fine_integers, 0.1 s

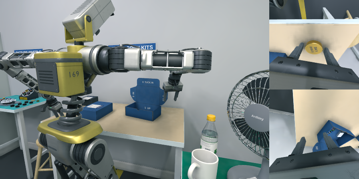R 480 -298 171, 29 23 -93, -62 79 0, 61. L 179 430 15, 34 -1 -94, 3 100 0, 70. Base. Camera -439 -567 415, 85 49 -19, 50 -87 -1
48047,-29784,17089,-9082,26243,1709,6106,17908,43005,1474,465,27922,-102,6953,0,0,0

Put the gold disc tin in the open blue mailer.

48091,-29742,17074,-9051,26236,1690,6106,17913,42991,1387,458,27928,-144,6552,8,-2,1
